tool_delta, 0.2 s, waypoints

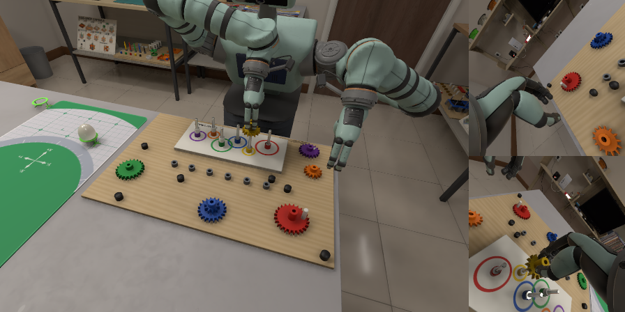R 57 364 526, 0 100 0, -27 0 -96, 11, tips 12 26 104, 20 49 106, 6 50 105. L 226 356 390, 0 100 0, 29 0 96, 29, tips 13 -19 104, 20 -60 105, 5 -60 105. Base. Camera 482, 2 67 74, 100 -3 0

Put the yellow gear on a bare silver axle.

R498501508500500494489t501510497i498494498m499495498 L500500500500501499499t500500500i499500500m500501500 B499500500
